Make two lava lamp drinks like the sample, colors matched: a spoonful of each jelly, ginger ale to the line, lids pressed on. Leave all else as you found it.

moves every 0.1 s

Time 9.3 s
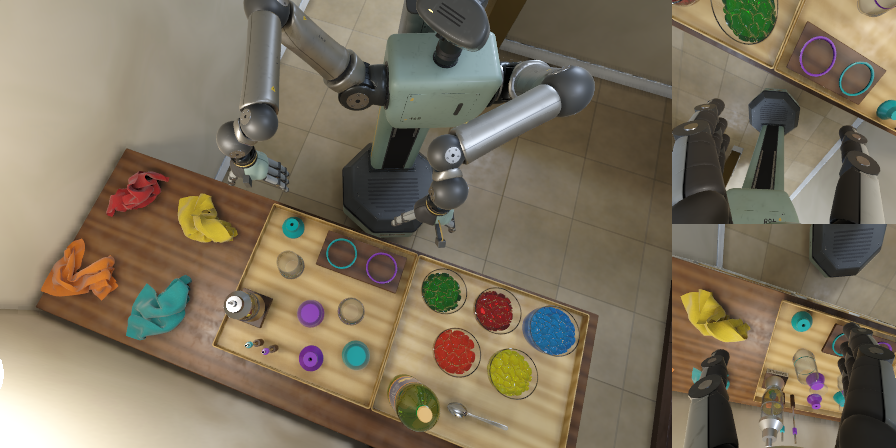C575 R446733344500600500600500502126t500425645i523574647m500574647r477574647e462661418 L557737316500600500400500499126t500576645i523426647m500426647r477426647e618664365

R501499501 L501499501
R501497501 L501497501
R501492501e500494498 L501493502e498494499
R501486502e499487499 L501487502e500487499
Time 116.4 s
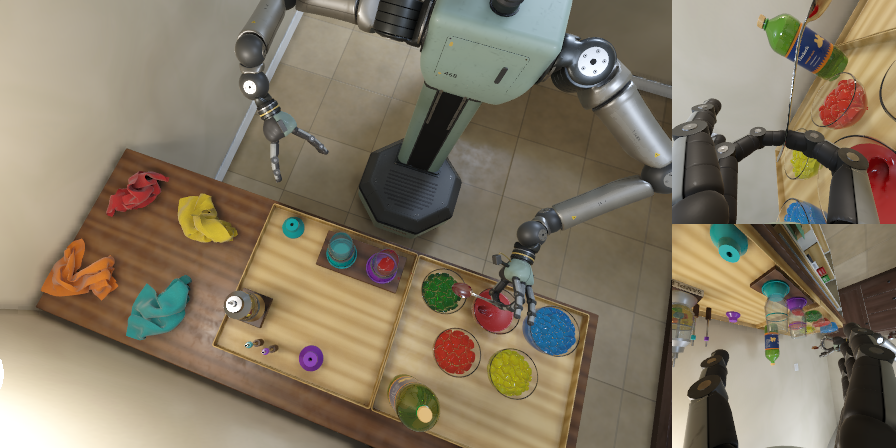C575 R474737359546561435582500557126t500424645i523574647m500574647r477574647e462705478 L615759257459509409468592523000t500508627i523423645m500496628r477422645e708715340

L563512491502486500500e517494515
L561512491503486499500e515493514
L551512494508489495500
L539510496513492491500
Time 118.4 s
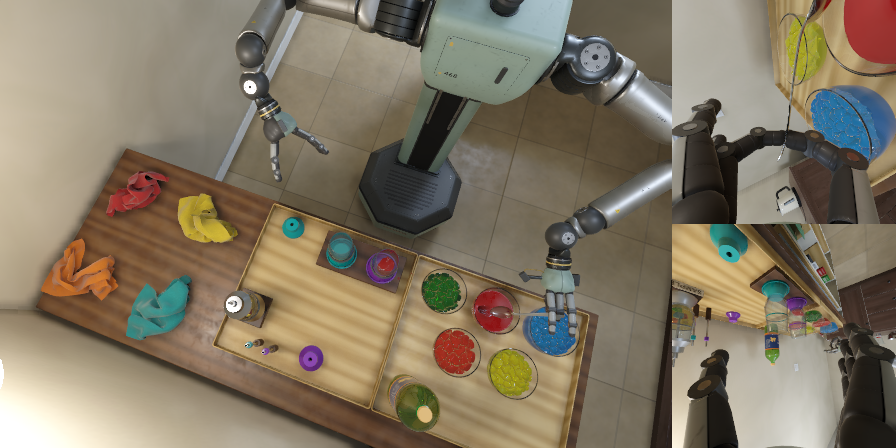C575 R474737359546561435582500557126t500424645i523574647m500574647r477574647e462705478 L648763252497539408525589537000t500509627i523423645m500496628r477423645e719702349

L498488505486506474500
L496492506487506475500
L496500506489504478500
L496510505492502483500
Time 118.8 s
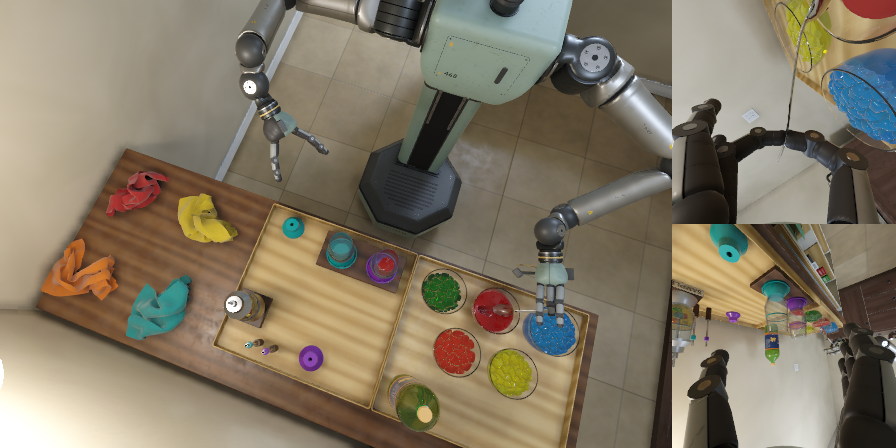C575 R474737359546561435582500557126t500424645i523574647m500574647r477574647e462705478 L647761254501520402560578517000t500509627i523423645m500496628r477423645e713707343

L496518503495501488500
L496522502497501491500
L496522502498500496500
L497518500499499503500e491515497
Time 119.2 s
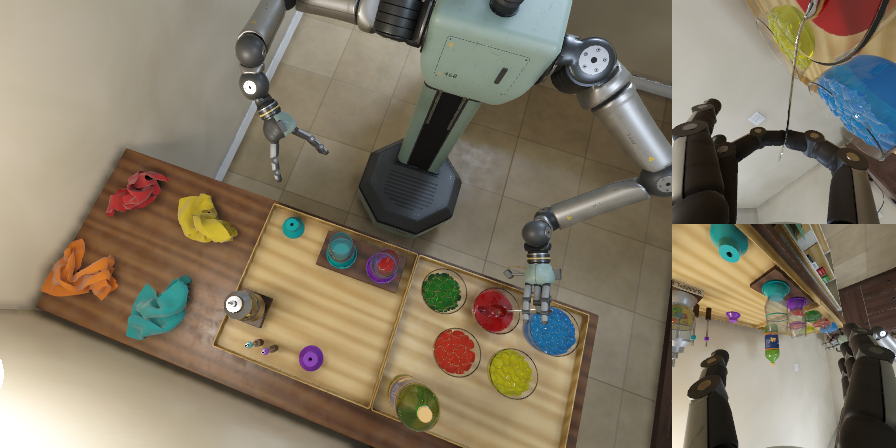C575 R474737359546561435582500557126t500424645i523574647m500574647r477574647e462705478 L645770255502516401567573513000t500509627i523423645m500496628r477423645e706715338

L496515498501500508500
L496512497502500511500
L496510497502500511500
L495508498501500510500
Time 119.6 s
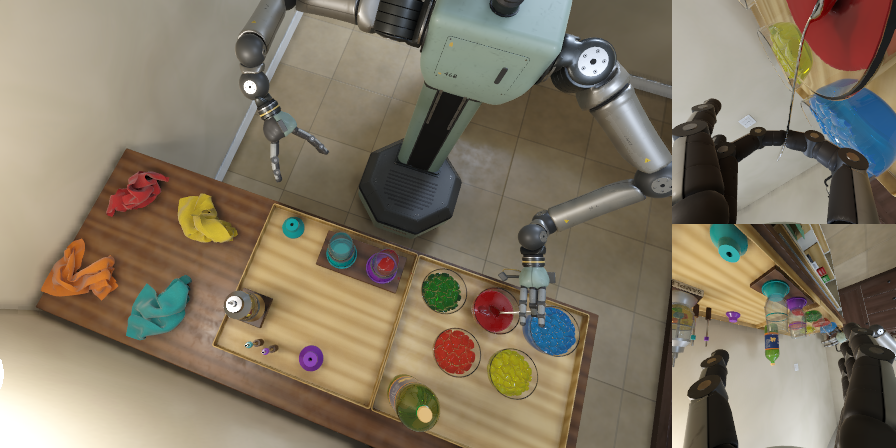C575 R474737359546561435582500557126t500424645i523574647m500574647r477574647e462706478 L643776253499519402556581515000t500509627i523423645m500496628r477423645e705718338

L495507498501500509500
L495507498501500509500
L496506498501500508500
L496505499501500508500
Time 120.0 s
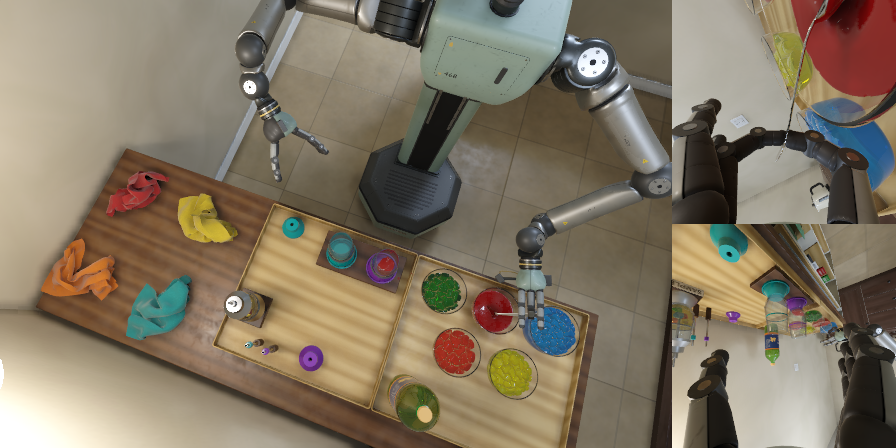C575 R474737359546561435582500557126t500424645i523574647m500574647r477574647e462706478 L641778252497520402545588517000t500509627i523423645m500496628r477423645e704719338

L496505499502501509500
L497504500502501509500
L499502500501500509500
L500500500501500509500
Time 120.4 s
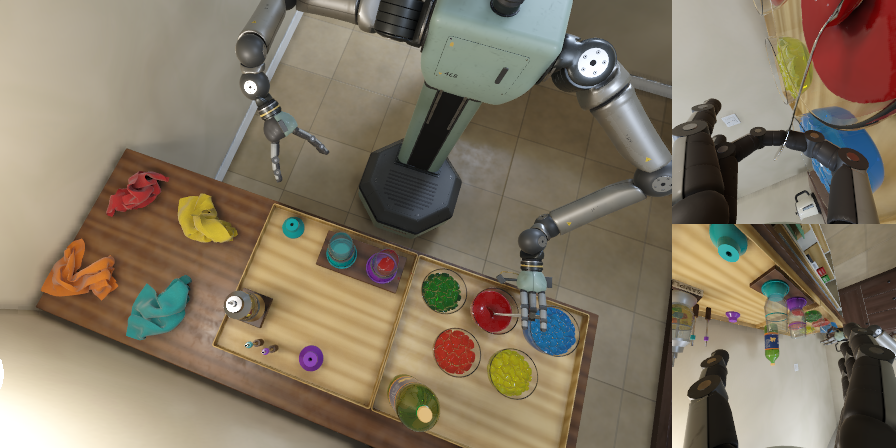C575 R474737359546561435582500557126t500424645i523574647m500574647r477574647e462706478 L641780251494522403533592519000t500509627i523423645m500496628r477423645e705719340

L501500500502500510500
L503499501502500511500
L506498501501500512500
L507497501501500512500e506494504
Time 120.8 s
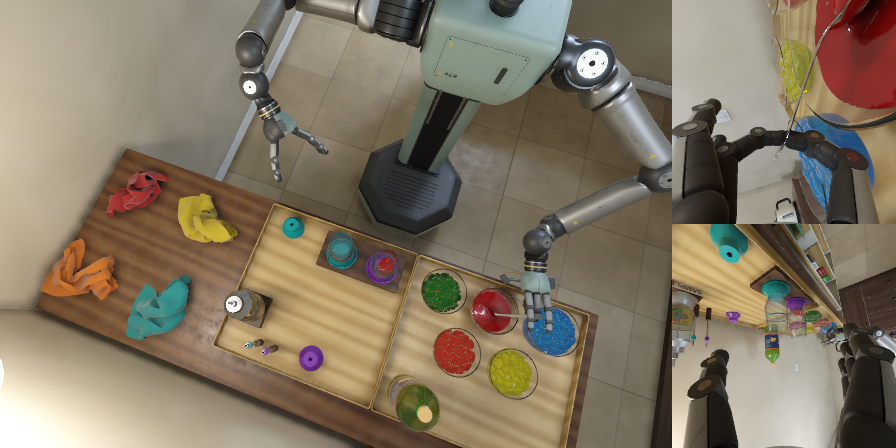C575 R474737359546561435582500557126t500424645i523574647m500574647r477574647e462706478 L642780251491523403520596521000t500509627i523423645m500496628r477423645e708718342

L508496501500500514500
L510494500499501516500
L512493501498502518500
L513490501496502520500
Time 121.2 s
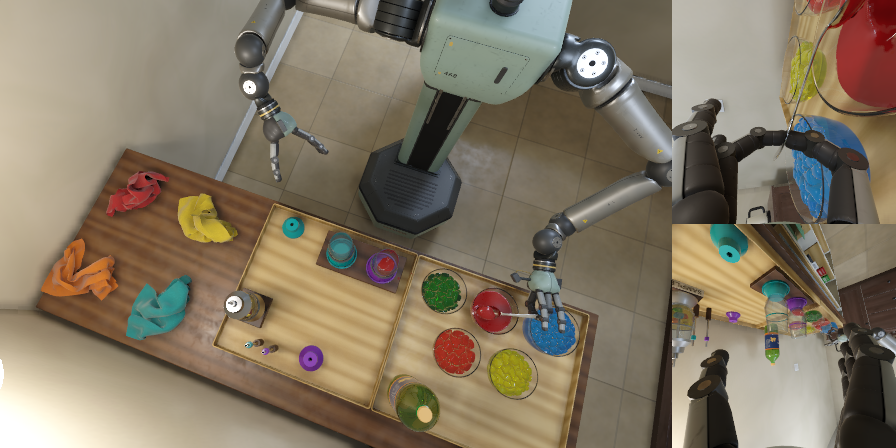C575 R474737359546561435582500557126t500424645i523574647m500574647r477574647e462705478 L646777251483519403495598520000t500509627i523423645m500496628r477423645e712716345

L512487501493501521500
L511483501490501522500
L508484501490501519500
L506487501493500514500
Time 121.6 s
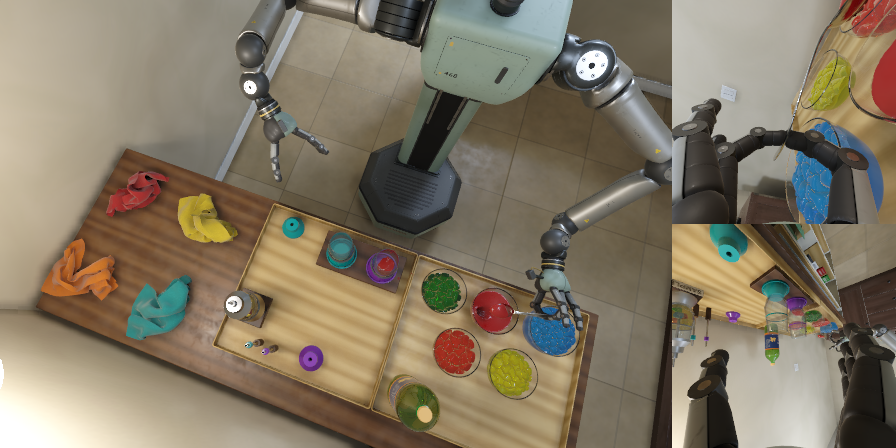C575 R474737359546561435582500557126t500424645i523574647m500574647r477574647e462705478 L650771251479502402467594509000t500509627i523423645m500496628r477423645e713718347

L503492501496500508500
L501496501498500503500
hold
hold
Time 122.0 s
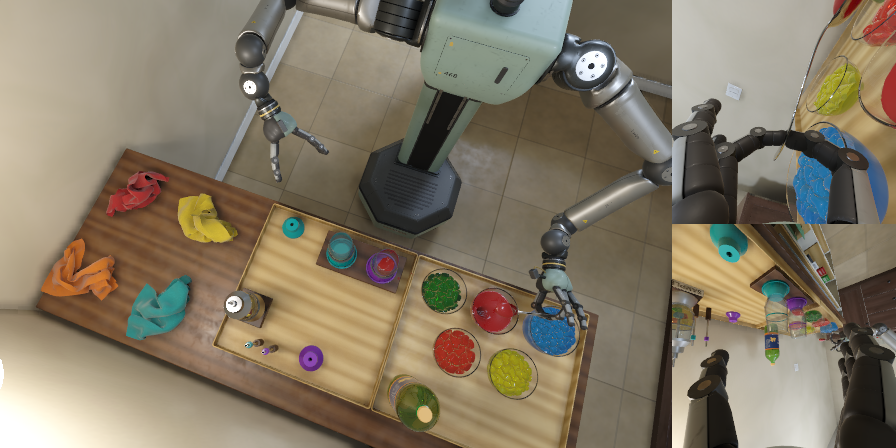C575 R474737359546561435582500557126t500424645i523574647m500574647r477574647e462705478 L650769251479499402462592507000t500509627i523423645m500496628r477423645e713719347

hold
hold
L499499502
L490497503500502500500
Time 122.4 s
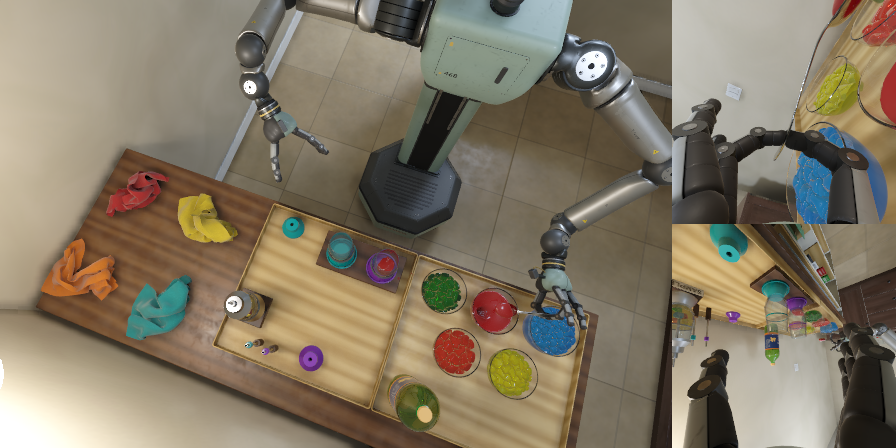C575 R474737359546561435582500557126t500424645i523574647m500574647r477574647e462705478 L650769251479499402462592507000t500509627i523423645m500496628r477423645e713719347

L477494505500504500500e495499493
L460490508500507501500e492500490
L446487510501510501500e489501488
L439486511501511500500e487501487
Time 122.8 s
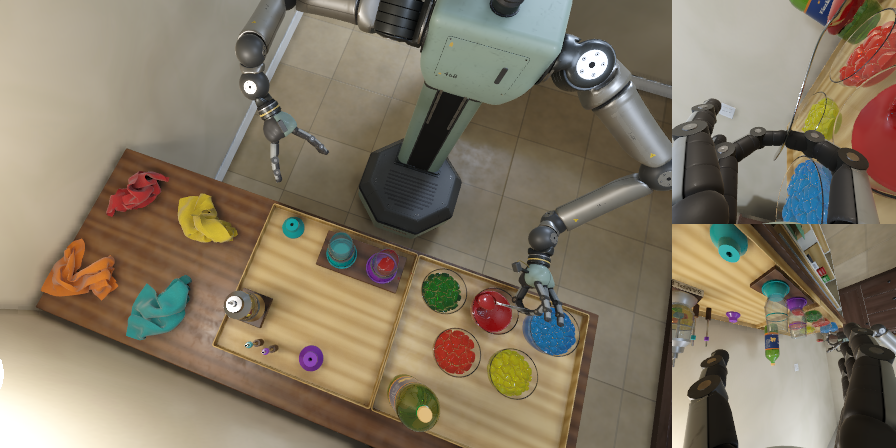C575 R474737359546561435582500557126t500424645i523574647m500574647r477574647e462706478 L631765255467500406463592512000t500509627i523423645m500496628r477423645e710719344

L438486511501511500500
L438485511501511500500
L437486512501512500500e481503484
L438486512500512500500e478502482
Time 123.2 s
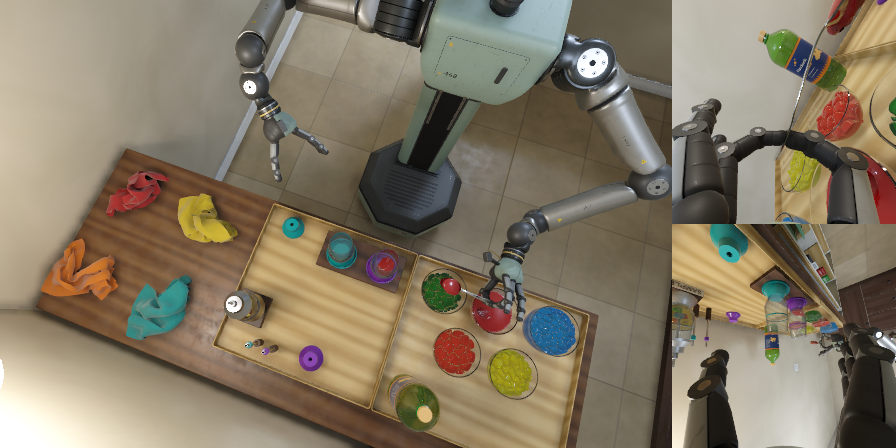C575 R474737359546561435582500557126t500424645i523574647m500574647r477574647e462706478 L603759260452501412467592519000t500509627i523423645m500496628r477423645e702721338

L438486511501511500500e476501482
L438486511501511500500e474501482
L439485511501512500500e472500482
L439486511501512500500e471499483
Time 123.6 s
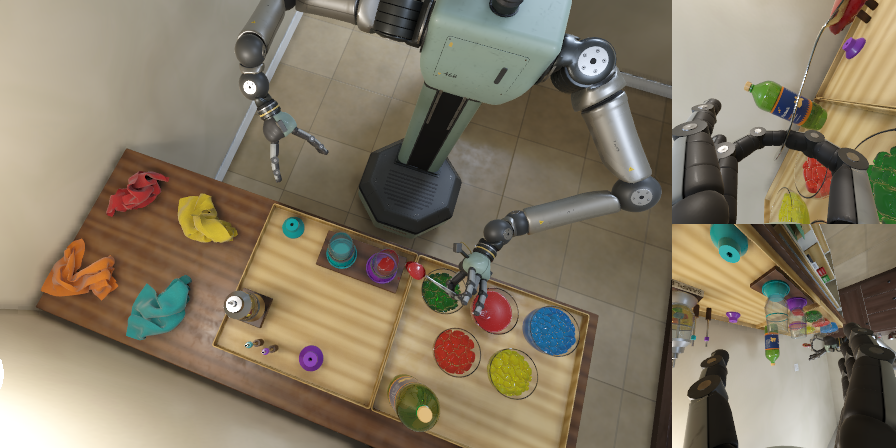C575 R474737359546561435582500557126t500424645i523574647m500574647r477574647e462706478 L575753266438502422471592525000t500509627i523423645m500496628r477423645e691721330

L439485511501511500500e468499483
L439486512501511500500e466498483
L440485511501511500500e465496484
L439485511501512500500e462495485
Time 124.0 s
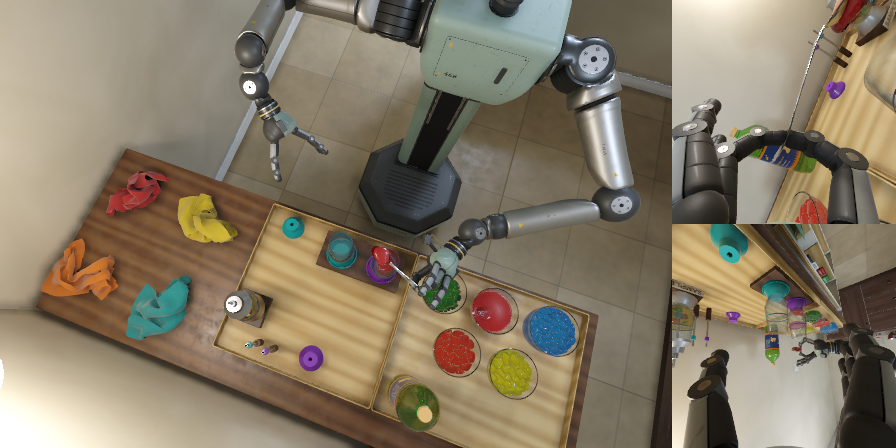C575 R474737359546561435582500557126t500424645i523574647m500574647r477574647e462706478 L548748271426503433476592531000t500509627i523423645m500496628r477423645e676721323

L440486511501511500500e461494487
L442484510498511498500e459492488
L449481509494510495500e463489490
L465475508483507488500e474481491
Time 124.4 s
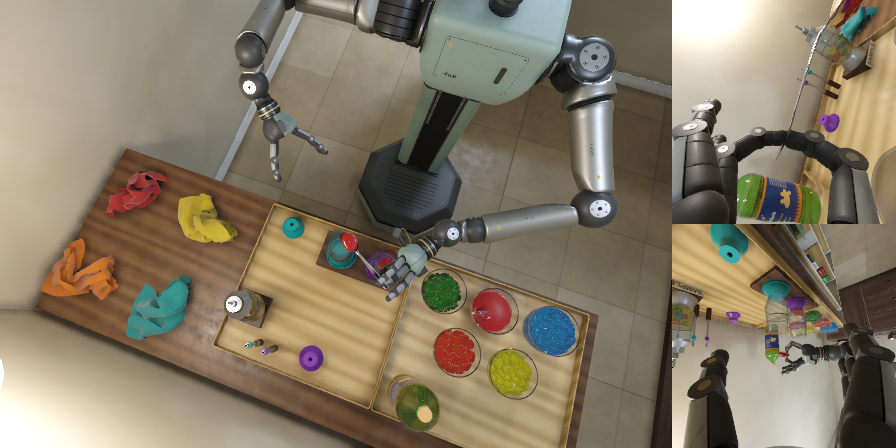C575 R473737359546561435582500557126t500424645i523574647m500574647r477574647e462706478 L523741276417503445486595527000t500509627i523423645m500496628r477423645e659717319

L481470508471504481500e483471491
L489468511464502476500e486464491
L489468517460502474500e484462492
L484473524460503474500e481463495
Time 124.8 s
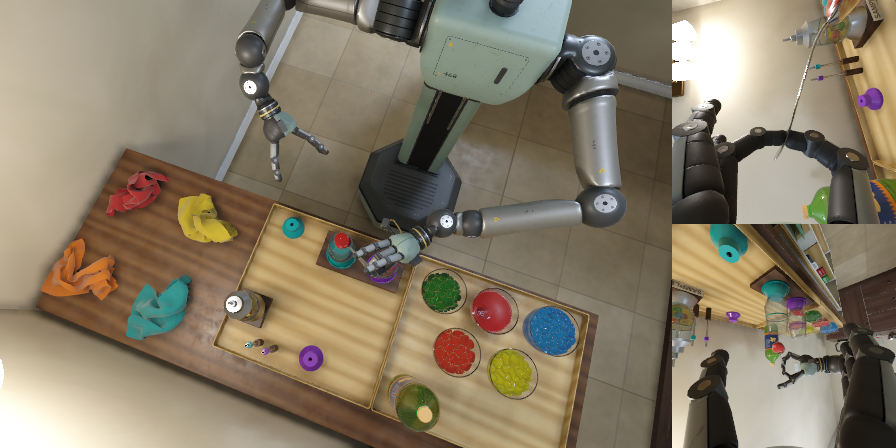C575 R474737359546561435582500557126t500424645i523574647m500574647r477574647e462706478 L517728282416502446520594472000t500509627i523423645m500496628r477423645e653703315

L480477528460503473500e475463496
L476485533460503473500e468463499
L474491537461504473500e463463503
L474496538462503472500e458465508
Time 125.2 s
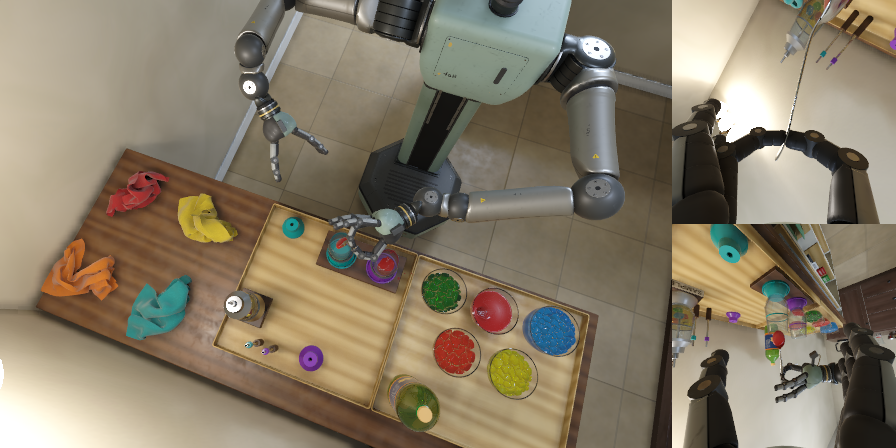C575 R474737359546561435582500557126t500424645i523574647m500574647r477574647e462706478 L506722297414503449546547425000t500509627i523423645m500496628r477423645e640687315

L475500537463501472500e456468511
L476508536463501472500e453473515
L477511534465500474500e454478517
L483512526474500480500e462487516
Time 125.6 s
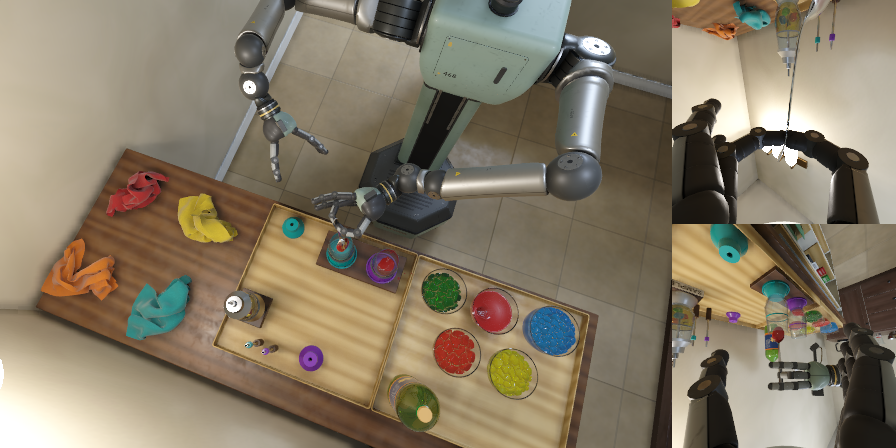C575 R474737359546561435582500557126t500424645i523574647m500574647r477574647e462706478 L495726312416508447551483416000t500509627i523423645m500496628r477423645e620674322

L489515518482500486500
L496536508491499492500
L502544503498500498500e477524507
L510477505497503506500e503489502
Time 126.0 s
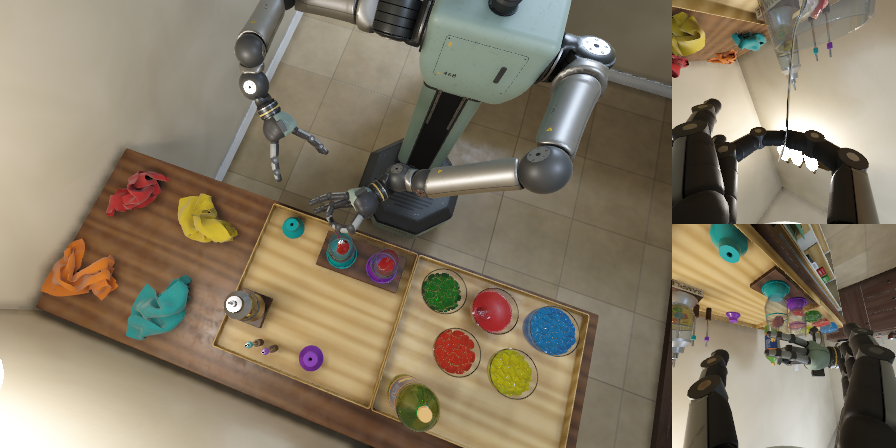C575 R474737359546561435582500557126t500424645i523574647m500574647r477574647e462705478 L494740315416509446549469419000t500509627i523423645m500496628r477423645e609677326

L515405508494505512500e528450501
L507464504498501504500e511485499
L494569498504497493500e479547498
L496532499502499497500e488521500
